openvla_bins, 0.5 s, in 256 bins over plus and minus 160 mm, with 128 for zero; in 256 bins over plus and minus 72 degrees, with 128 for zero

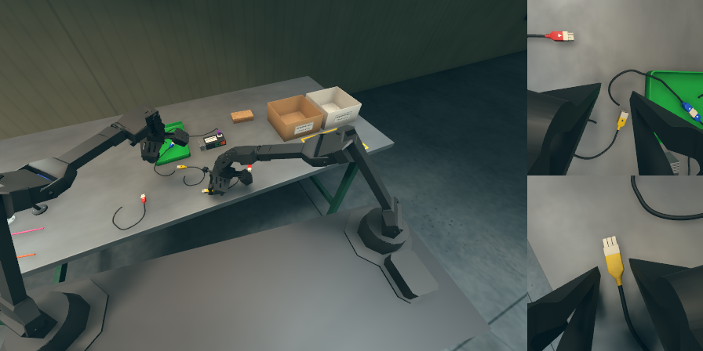R -200 55 796, -49 60 63, -9 -76 65, 30. L -397 -63 750, -34 56 75, -16 -82 54, 30. Camera 653, 0 -65 -76

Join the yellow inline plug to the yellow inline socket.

128 128 128 128 128 128 116 127 143 131 124 132 138 115
